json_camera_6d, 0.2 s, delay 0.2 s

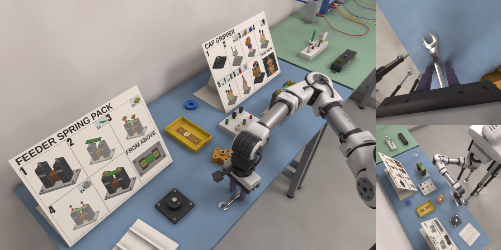R 159 217 988, 0 72 69, -62 -54 57, 32. Base. Camera 1736, 0 -72 -69
{"arm": {"position": [0.159, 0.217, 0.988], "rotation": [-0.784, 0.428, -0.449, -0.620, -0.540, 0.569], "gripper": 0.032}, "base": [0.000, 0.000, 0.000]}

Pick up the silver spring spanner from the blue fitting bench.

{"arm": {"position": [0.160, 0.220, 0.990], "rotation": [-0.790, 0.422, -0.445, -0.613, -0.545, 0.571], "gripper": 0.000}, "base": [0.000, 0.000, 0.000]}
